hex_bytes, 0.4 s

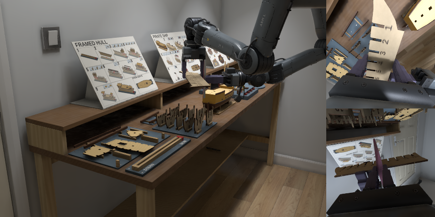R 185 260 1319, -100 1 -8, 8 -1 -100, 16. L 130 252 1375, 0 100 0, 100 0 8, 69. Base. Camera 1277, 0 28 96, 100 1 0

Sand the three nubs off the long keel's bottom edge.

81C9727AD8027E37FCFF08008008008008008005D9800800800
